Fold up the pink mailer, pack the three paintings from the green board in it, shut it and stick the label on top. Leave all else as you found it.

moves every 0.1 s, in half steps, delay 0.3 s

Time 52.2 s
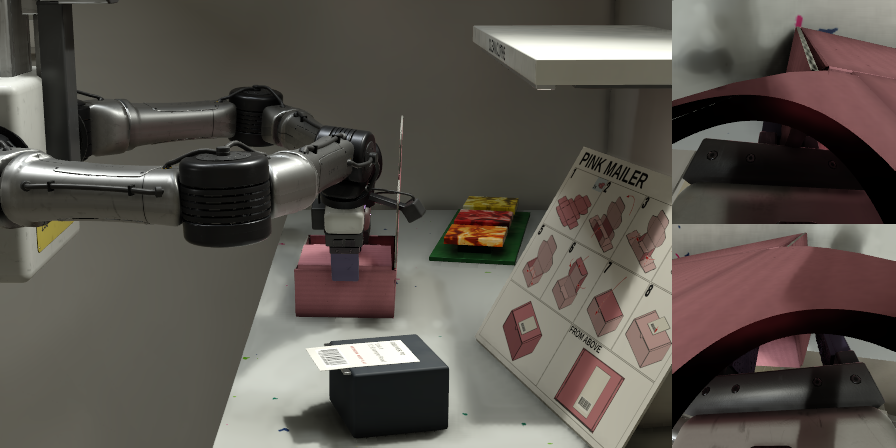C513 R505604649502594533494533406066e470561559 L508620699500600500493500400009e463564767

R498528495468500502482
R498532501469500503500
R498528501475500503483
R498516495483500501500e506490523
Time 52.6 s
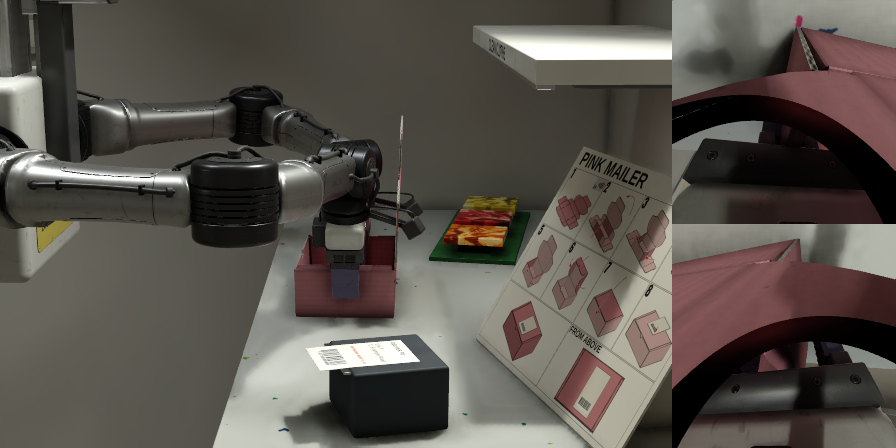C513 R505612650501598520493520402057e472561565 L508620699500600500493500400009e463564767

R497506488489500501480e501488508
R497504484
R498502486500500500490
R498502490500500500490
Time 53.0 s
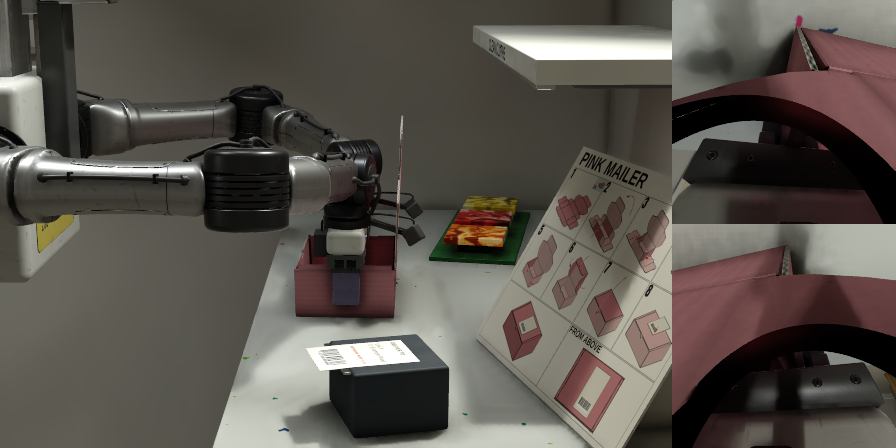C513 R505617649500600502493502400032e475560573 L508620699500600500493500400009e463564766

R498502490500500500491
hold
R498510495500500500494
R495522494
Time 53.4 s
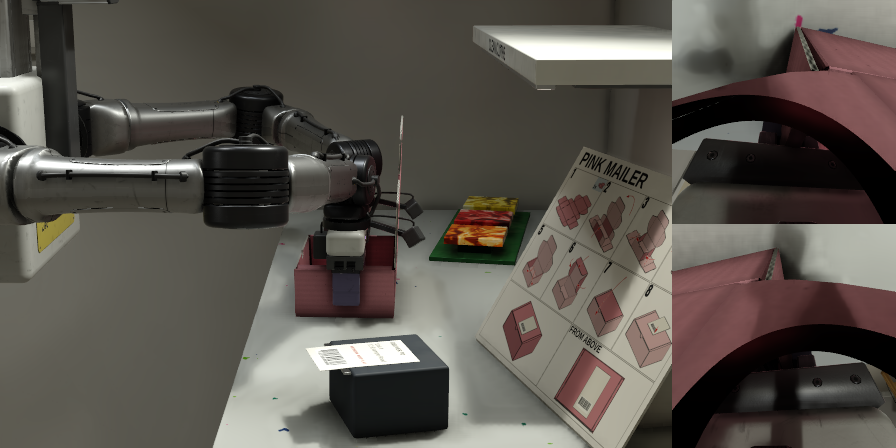C513 R505617647500600500493500400015e474559572 L508620699500600500493500400009e463564766

R491536495
R487548495
R484544494
R484542494
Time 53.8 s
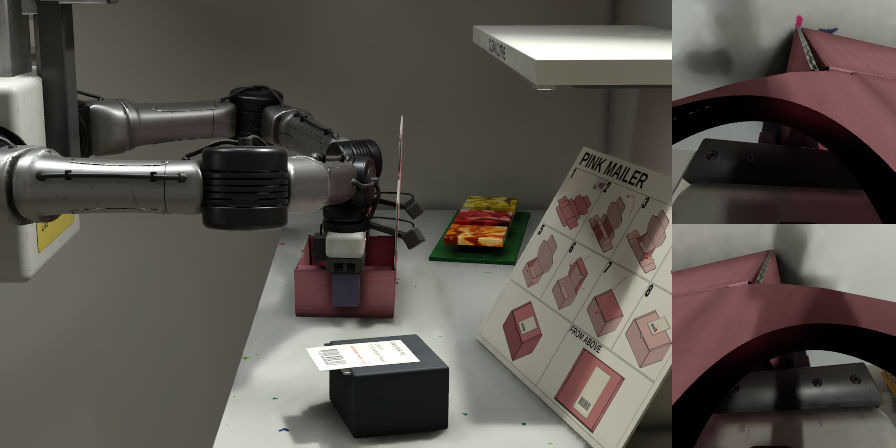C513 R504618646500600500493500400010e474560571 L508620699500600500493500400009e463564767

hold
hold
R492516497 L499502503
R503498501 L504496505
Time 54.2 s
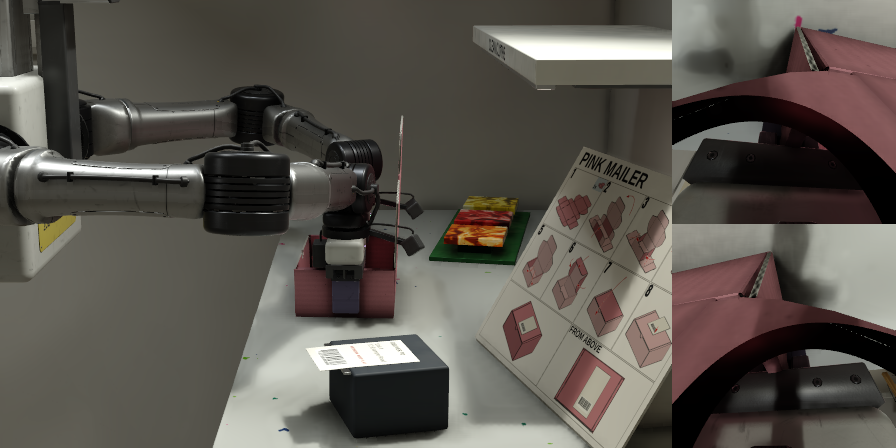C513 R504620646500600500493501400010e474561571 L508620699500600500493500400009e463564767

R523494503500496500500 L519494507500498500500
R547494507500492500500e505496522 L537494509500494500500
R561500508500492500500e508496532 L549498511502492499500
R556504507500492500500 L546502510502492499500
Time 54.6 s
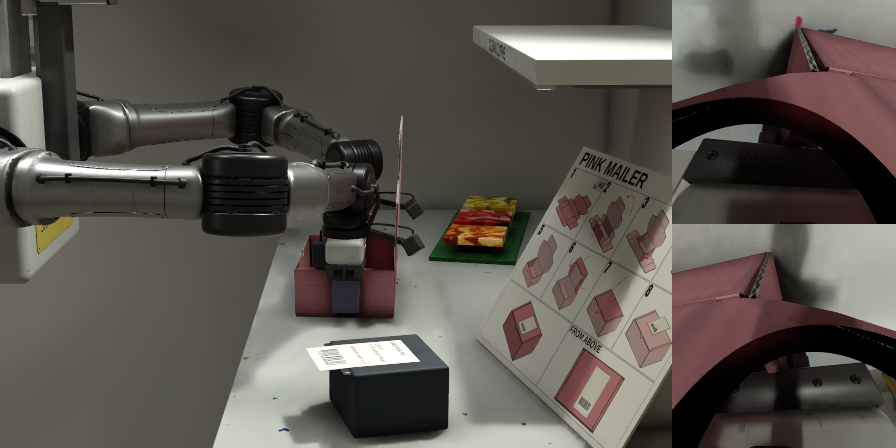C513 R505620646500600500493500400010e474561571 L508620699500600500493500400009e463564766

R532506503 L525504506
hold
L501500502
hold
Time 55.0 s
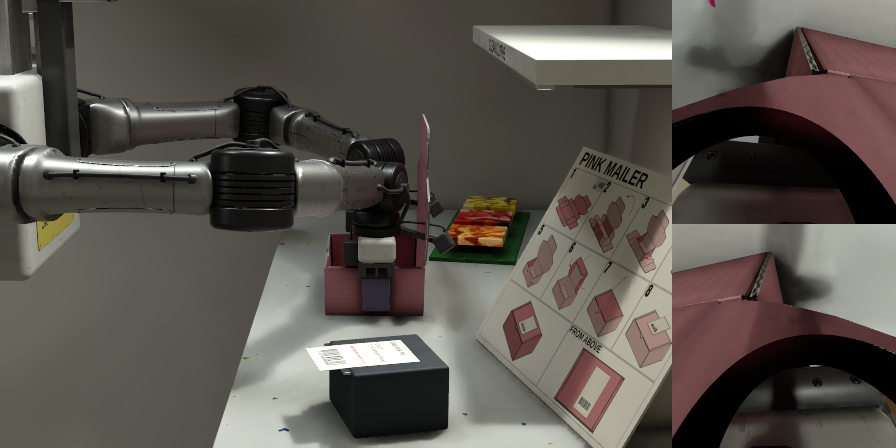C513 R516620648500600500499500400010e476561578 L517620701499600500498500400009e465564763

R502500499500498500517 L501500502500500500517
hold
hold
hold
R499502498500500500500
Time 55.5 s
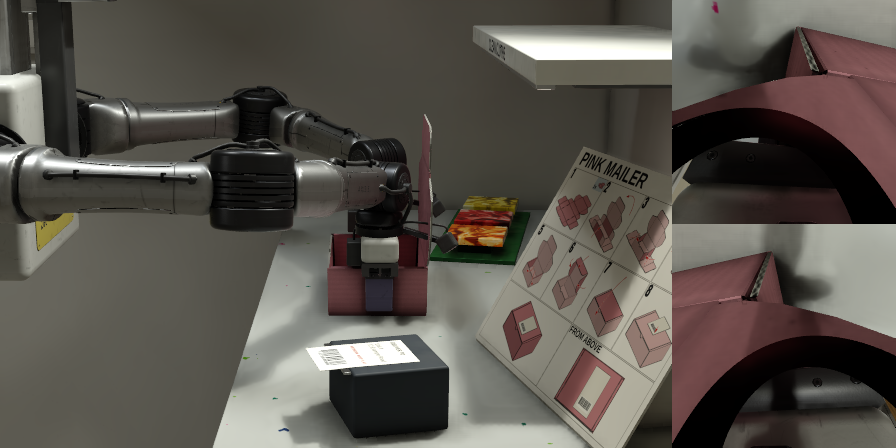C513 R517620648500600500499500400009e476561578 L517620701500600500498500400009e465564763

hold
R499496498500500500508 L497496499500500500508
R497466499 L497458499
R497430499 L497418499500500500506
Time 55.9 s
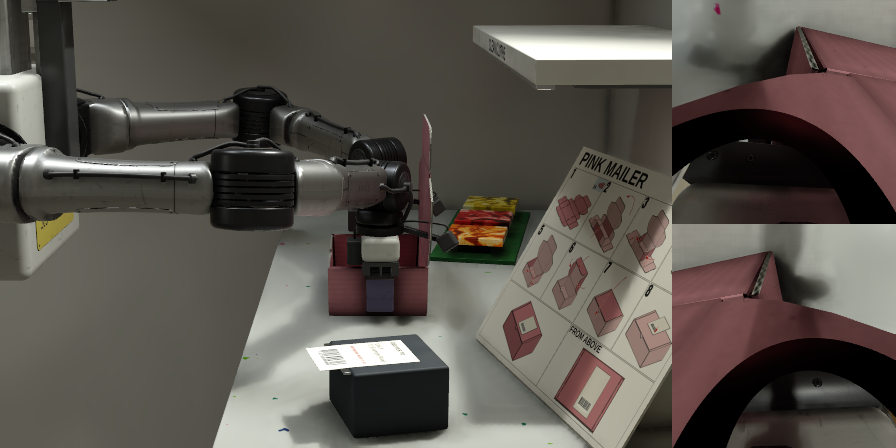C513 R517620648500600500499500400026e476561578 L518620701500600500498500400026e465564763

R495414494503500501500 L494406505501504497500
R485418487504500500526 L486418508505510496500e490454511
R472432471509500500500 L477434513507518492500e484460518
R461444458513500500500 L472450515510524489500e481468522
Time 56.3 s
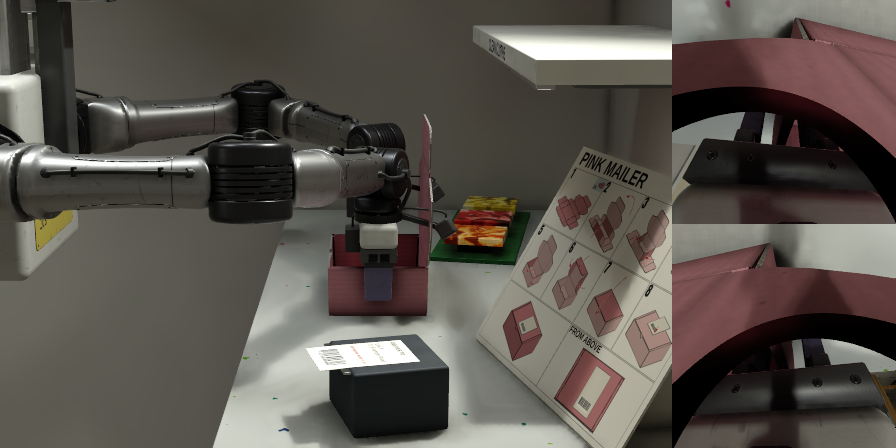C513 R516610648500600500499500400034e475555576 L517608701500600500498500400040e464558764

R454454448516500501500 L472464521511528486500e476474529
R451462441518500501500 L474472525511530486500
R448464440518500501500e457494410 L481480535511530486500
R452466443518500501500e453490416 L488484541511530486500
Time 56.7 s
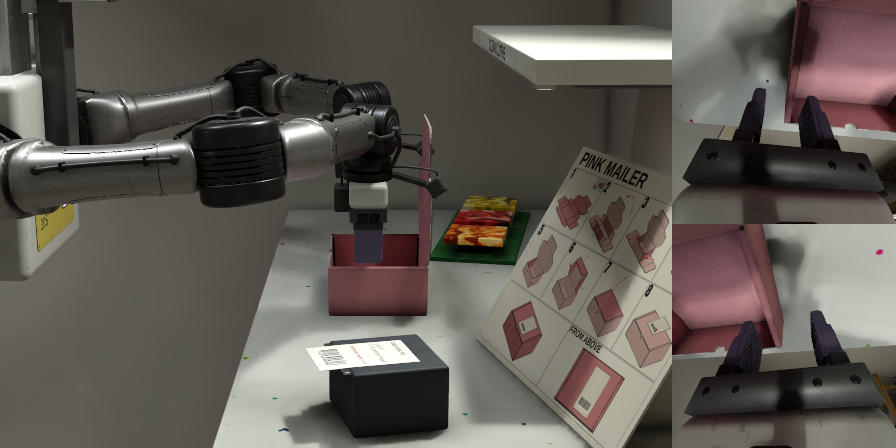C513 R511597642500600506499506400060e472551567 L513596704507600505486505401040e462551768

R468478464512500501500e470498450 L496492548513530485500
Re490504483 L500498553513530485500
L502498556513530485500
L502500556513532485500
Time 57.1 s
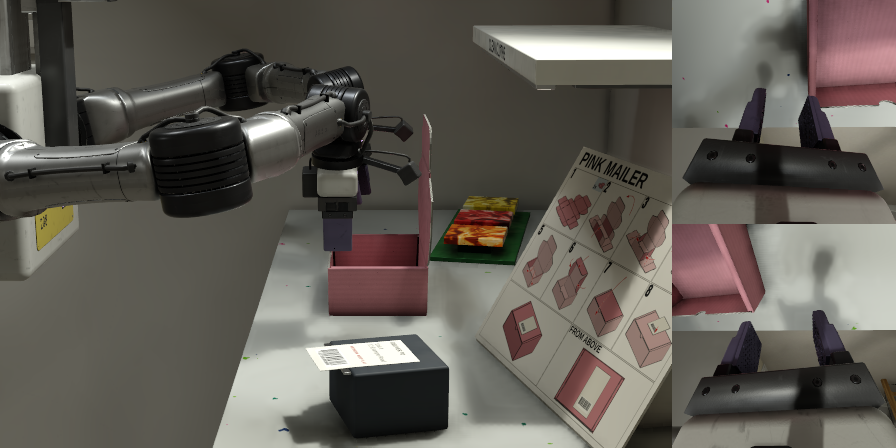C513 R500588629501598521499521402060e462549546 L509591712521597510464518409040e454548777

R501500497 L505500550511532486500
L510502546511530486500
L520504544512530483500
R501500502 L530504541512530483500
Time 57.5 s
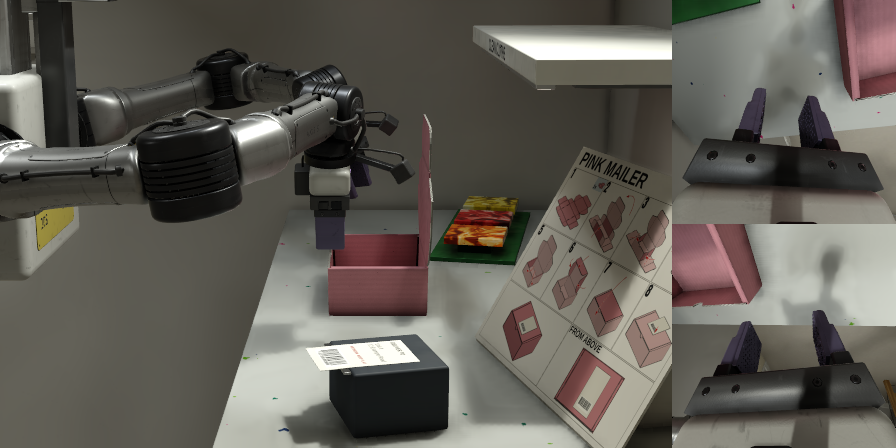C513 R499588628500598521499521402060e462549546 L509590724535593513446531422040e445550785

L538506535513530485500
L544508533513530485500
L545510530510532484500
L543508531510532484500
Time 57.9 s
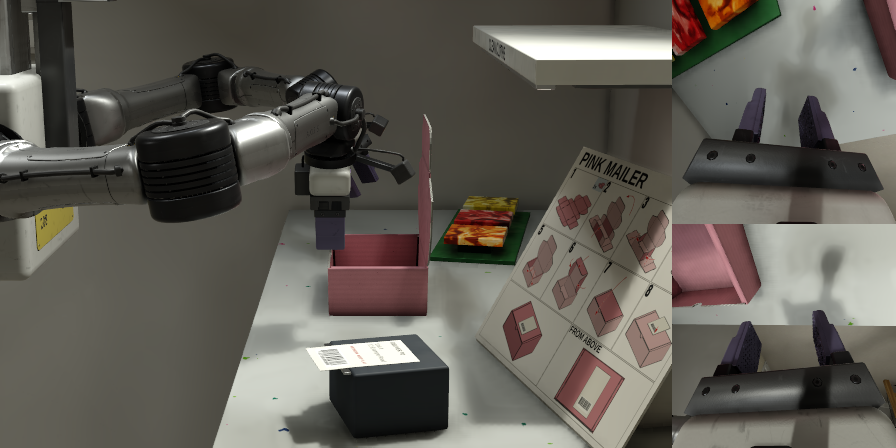C513 R499588628500598521499521402060e462550546 L513591732546588512436542436040e440552790

L543508531512530483500
L545508530512530483500
L545508530511530486500
L542508529511530486500e490506507
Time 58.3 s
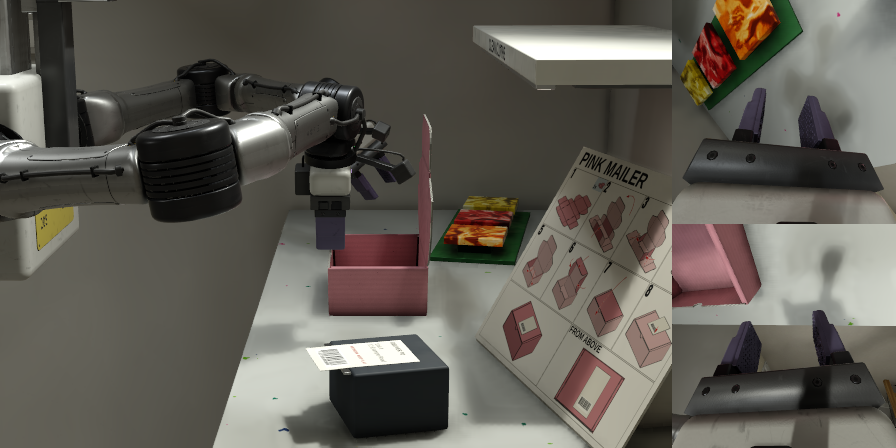C513 R499588628500598521499521402060e462549546 L523593739559580506428556459040e436555793

L541514523512532483500e496502502
L540518515512532483500e502506499
L537524505512530483500e507514497
L538530496510530484500
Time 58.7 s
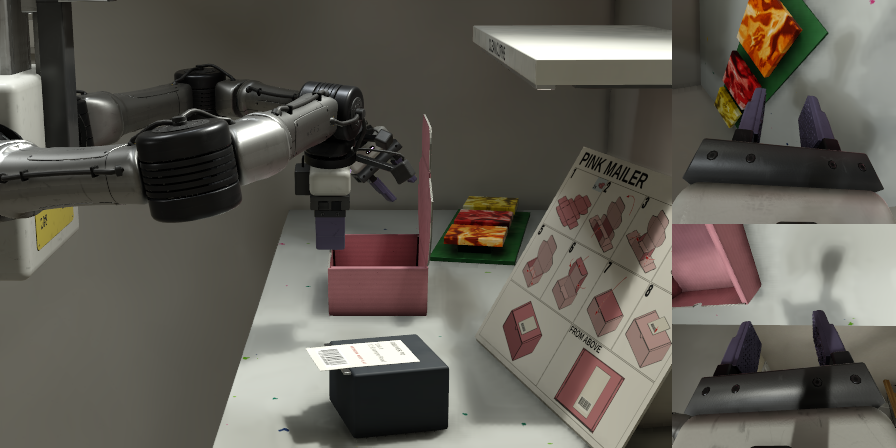C513 R499588628500598521499521402060e462550546 L533595746568573499428567481040e435557794

L535538491510530484500
L533534490511528486500
L520522495507518490500
L508508499503506497500
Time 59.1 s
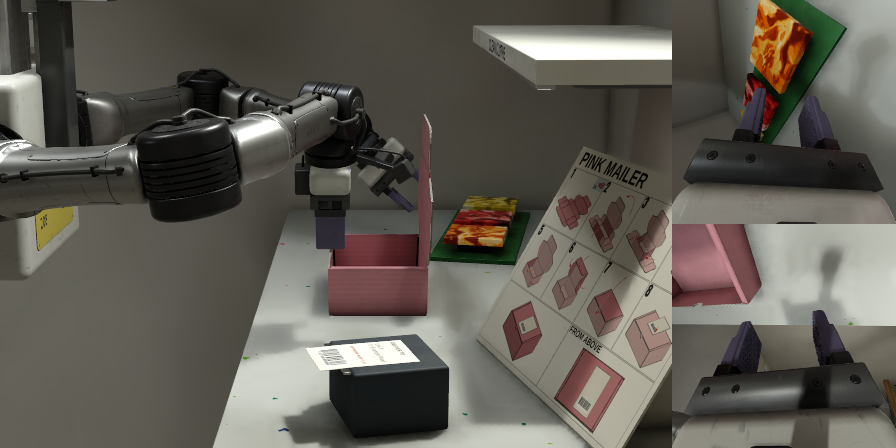C513 R499588628500598521499521402060e462550546 L541601746575565488435576504040e437560792

hold
L497500499500500500500
hold
hold
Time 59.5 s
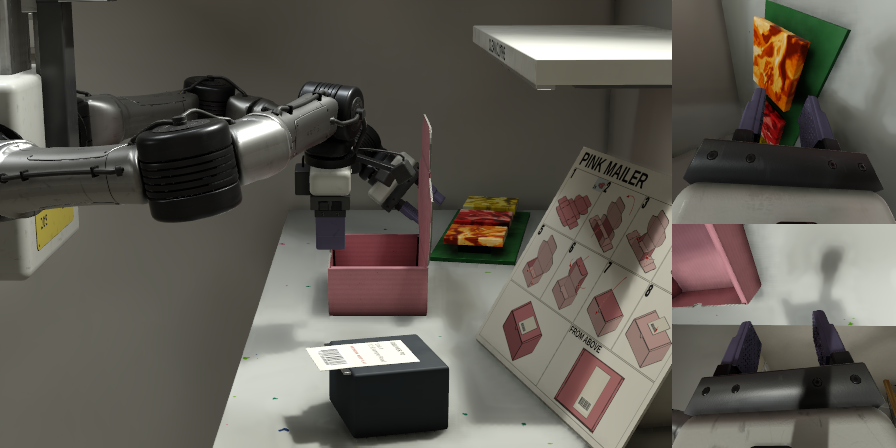C513 R499588628500598521499521402060e462549546 L545605745577561482440579514040e438561791

hold
L503500501
R502498499
L502500499
hold
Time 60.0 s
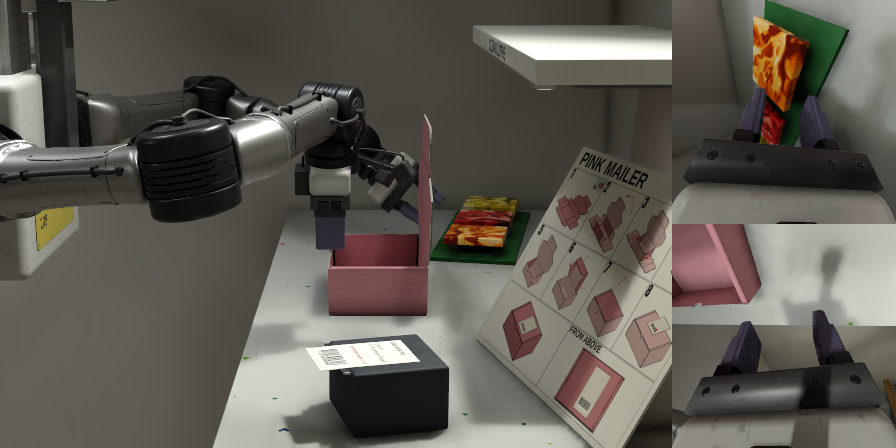C513 R499588628500598521499521402060e462549546 L545605745577561482440579514040e438561791

hold
hold
L515516495
L531532490
L539540489
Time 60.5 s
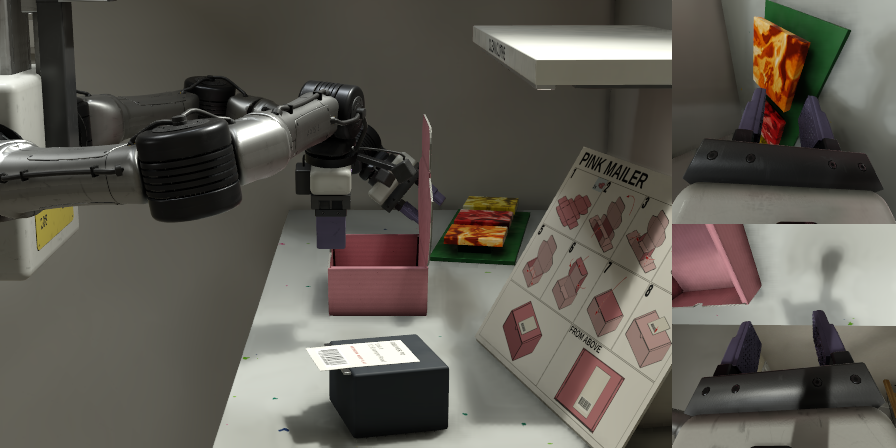C513 R499588628500598521499521402060e462549546 L545605745577561482440579514040e439561791

L539538489
L537528490
L533514491
L523504496
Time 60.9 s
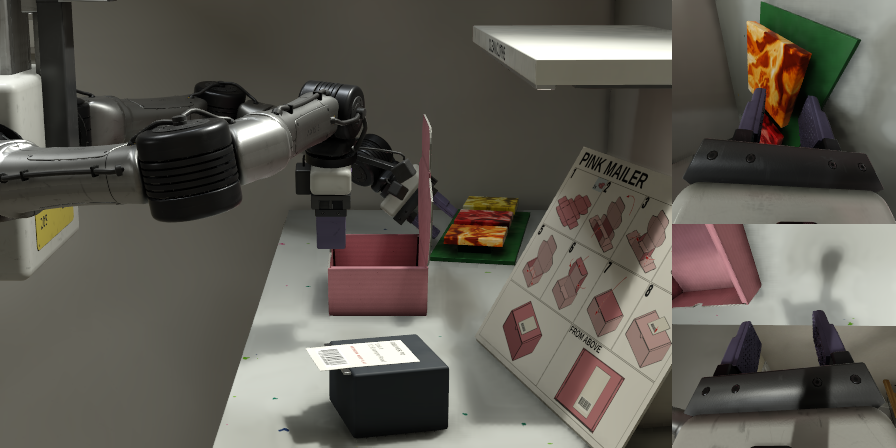C513 R499588628500598521499521402060e462549546 L552612743577562482440579514040e445565786

hold
L500500500
L499500498500500500469
hold
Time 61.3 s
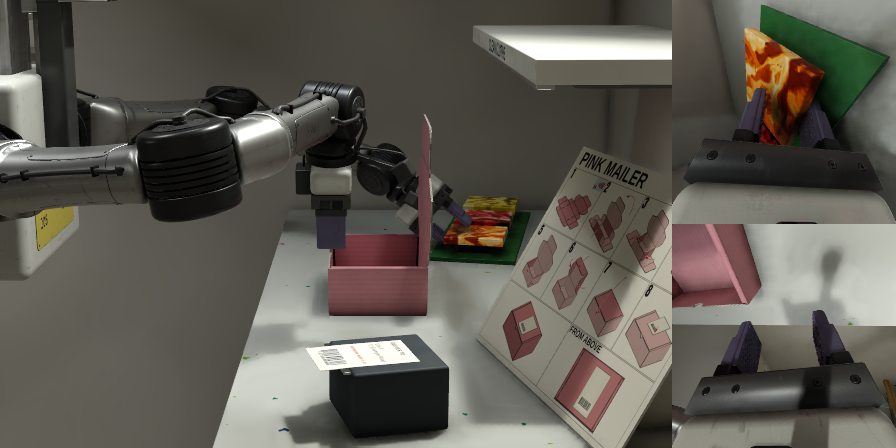C513 R499588628500598521499521402060e462549546 L557614742577561482440579514040e449566783

L500500500
hold
hold
hold
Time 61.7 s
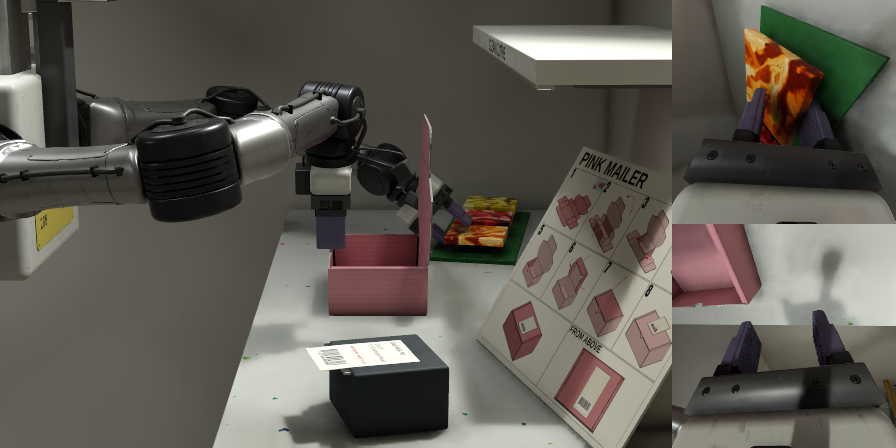C513 R499588628500598521499521402060e462549546 L557614742577561482440579514032e449566782

L502502499
L505488498
L510464498
L504436498501500506500
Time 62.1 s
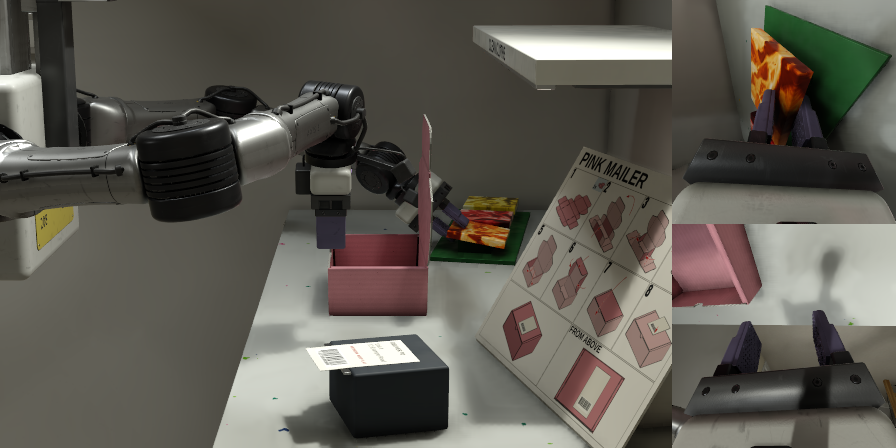C513 R499588628500598521499521402060e462549546 L557613742578560482441580514022e449565783

L492412501501498508500e492452506
L474404501501496508500e485446511
L460412499501496508500e475454518
L440434490501496511496e467468524
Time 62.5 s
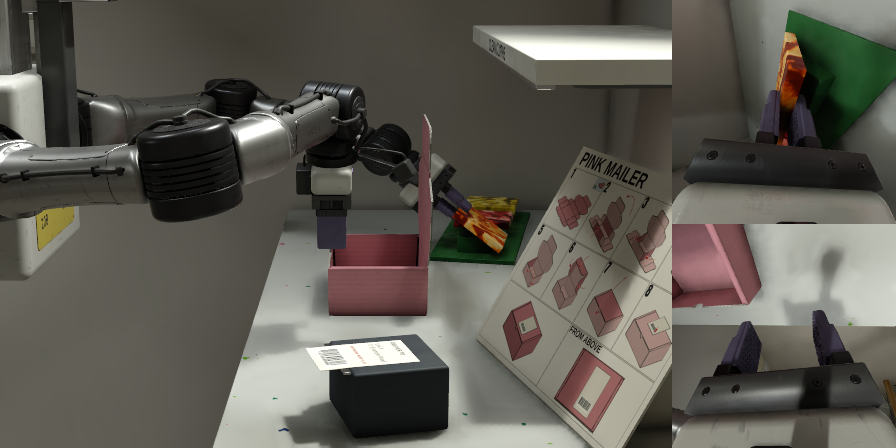C513 R499588628500598521499521402060e462549546 L558600742576562483439578514012e449559783

L423452480501496511500e461470526
L408472472501494508500
L400482469501494508500
L397486466501494511500
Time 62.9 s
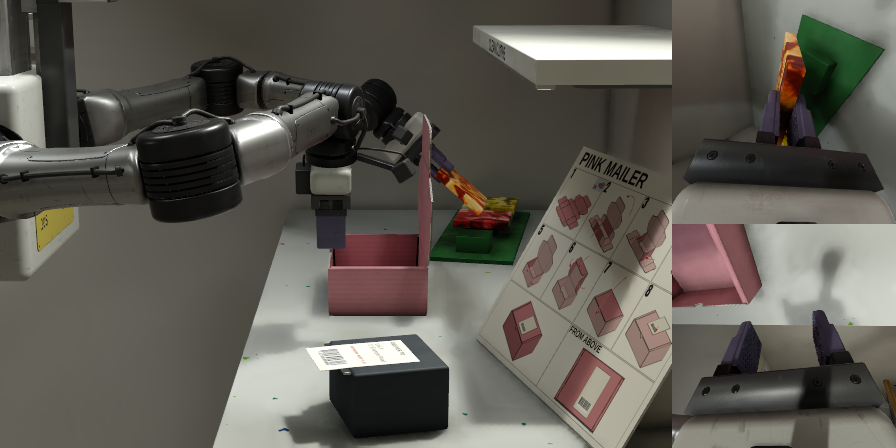C513 R499588628500598521499521402060e462550546 L546585740572567486434574512012e442551788

L398484463501496511500
L408486456500496509500
L421490448501494508500
L444494431502494510500e526474479
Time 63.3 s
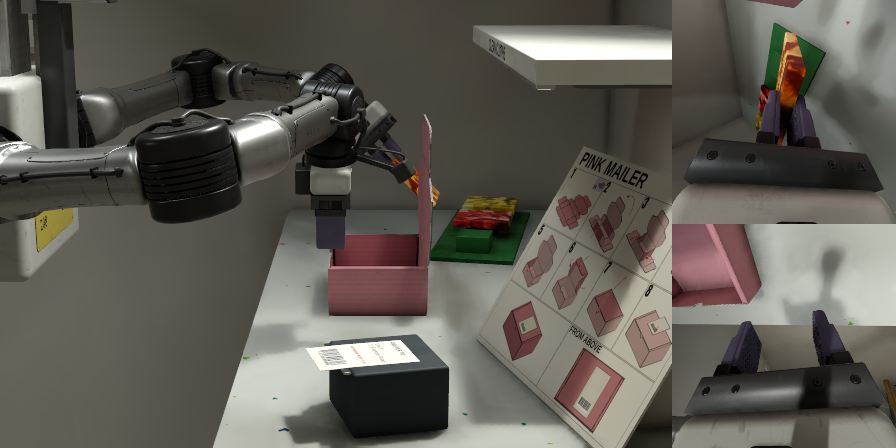C513 R499588628500598521499521402060e462550546 L526581733569572489429570510012e435549793

L465494413501496511500e552466459
L485496399500496509500e569466444
L496500394500494509500e580470429
L503500391501494508500e582470419
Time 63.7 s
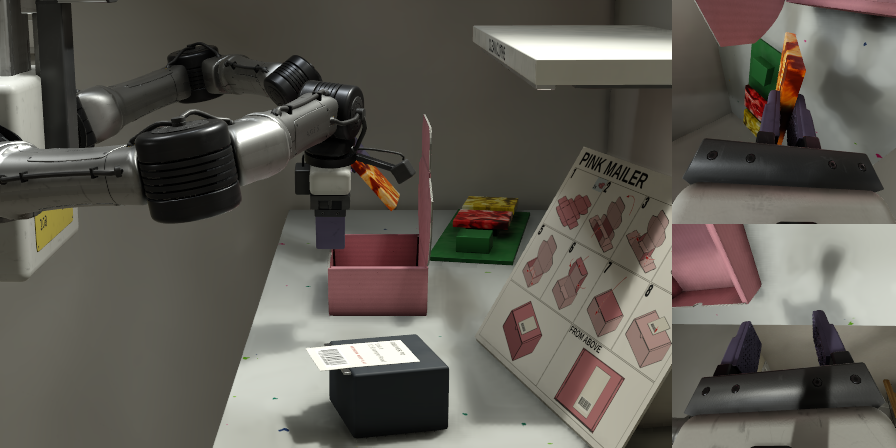C513 R499588628500598521499521402060e462549546 L511579718564577493424564508012e437544790

R500500500 L507500389501496508500e579472409
L511500389500496509500e573478405
L515502392500494509500e565482402
L515502392500494509500e559484398
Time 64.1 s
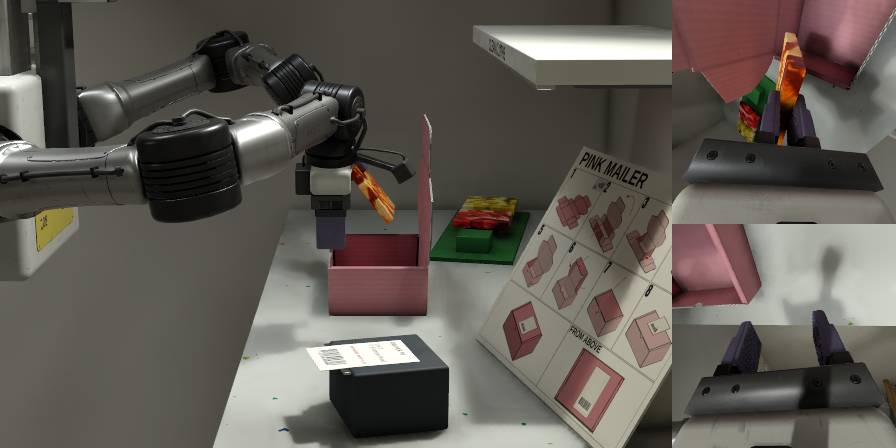C513 R499588628500598521499521402060e462550546 L511579698559580496420560505012e450539778

L512502400501496508500e548488403
L507500438
L502500479
hold
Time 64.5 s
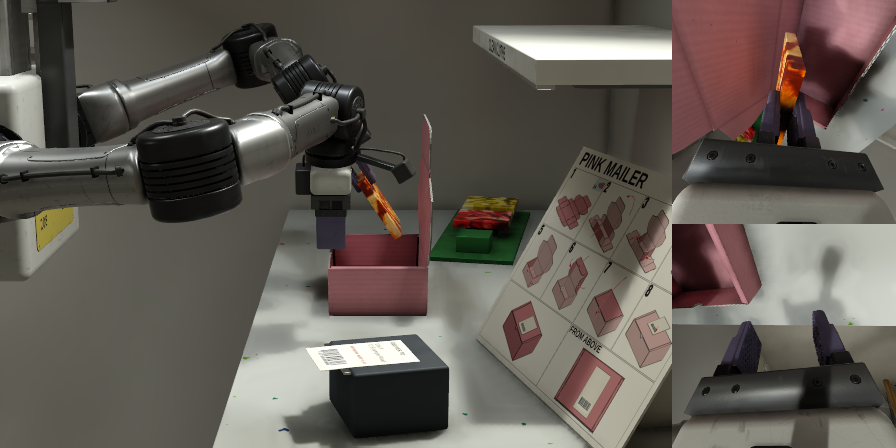C513 R499588628500598521499521402060e462550546 L513579675554584498416554502012e464535757

hold
hold
hold
L511534499
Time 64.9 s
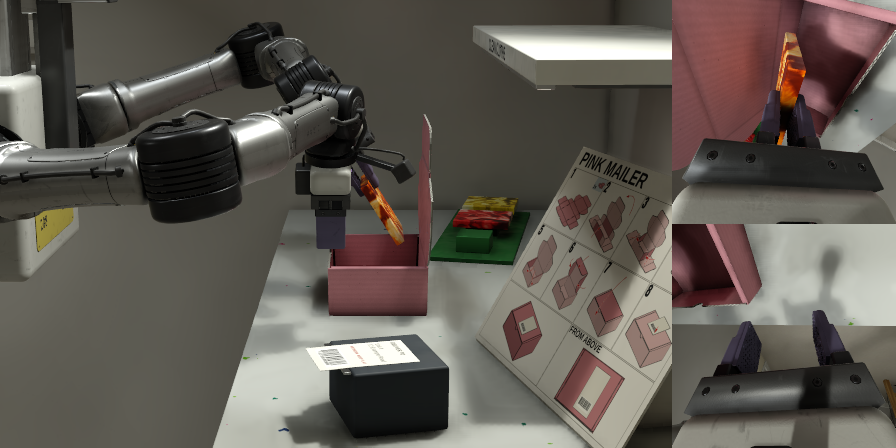C513 R499588628500598521499521402060e462550546 L514579670553585499415553502012e468534749

L522570501500498500500
L526586499
L525580497
L520560500e511532491
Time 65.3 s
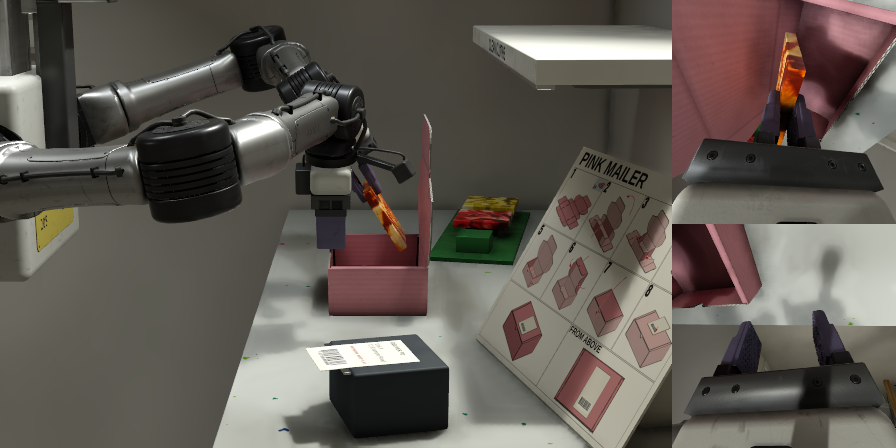C513 R499588628500598521499521402060e462550546 L515584670553585499415553502012e468536749

L512540501e506514493
L510528502e505514496
L509526500500500500540e505516496
L504516500500500500540
